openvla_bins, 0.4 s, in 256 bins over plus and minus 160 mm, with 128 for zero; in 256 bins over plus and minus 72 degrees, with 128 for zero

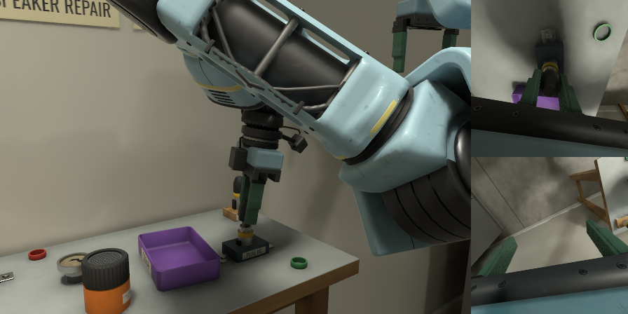R 368 -177 740, 0 98 19, -94 7 -35, 110. L 21 99 659, -16 98 15, 28 19 -94, 27. Base. Camera 298, 0 -98 -19

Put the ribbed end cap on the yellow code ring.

128 128 128 128 128 128 255 127 135 129 126 129 135 0 128 128 128
